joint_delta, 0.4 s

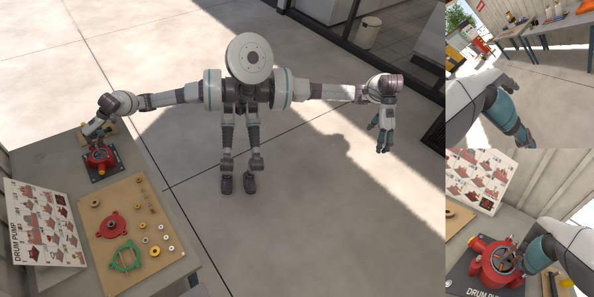R joints -1 55 76 119 43 -101 45, 376 -807 109, 8 -6 -100, 39 -92 9, 0, tips 22 46 152, 25 67 155, 9 55 79. L joints 8 79 71 118 88 -97 17, 508 568 259, 0 0 -100, -100 0 0, 119, tips 21 14 152, 30 -130 154, 6 -130 154. Torso joints 270. Base. Camera 1401 -158 1230, -66 1 -75, 2 100 0

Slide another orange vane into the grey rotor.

R500513488494495490518500t503512496i502488496m500500500 B500500500
